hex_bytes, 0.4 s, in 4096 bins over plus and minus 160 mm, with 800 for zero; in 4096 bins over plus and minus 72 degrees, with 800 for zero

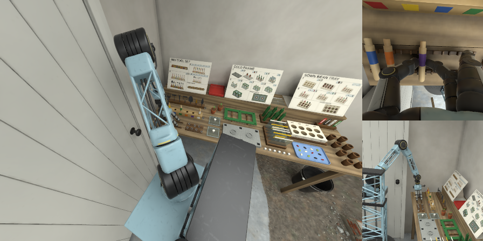R -129 842 743, 7 99 12, 96 -3 -28, 12, tips 0 -20 175, 30 102 174, 0 16 178, -30 101 173. Base. Head -63 49. Camera 872, 0 75 66, 100 0 0

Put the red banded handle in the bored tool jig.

7FB7FA809800800800E5980078C8288007C281F8008B484580082D7EA800800800800800
